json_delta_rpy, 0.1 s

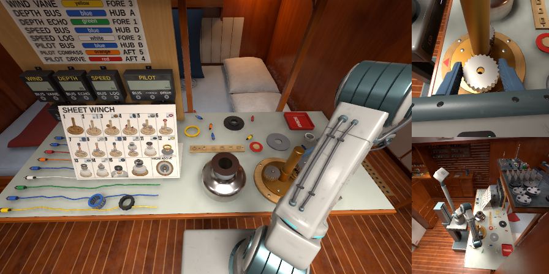R 358 -217 116, -9 78 -62, 99 12 0, 55. Base. Head -1 47. Camera 2 150 646, 68 -1 -73, -1 -100 0

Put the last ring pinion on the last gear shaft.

{"arm": {"position": {"x": -0.7, "y": -0.1, "z": -1.5}, "rotation": {"roll": 0.4, "pitch": -0.2, "yaw": 0.4}, "grip": 0.41}}
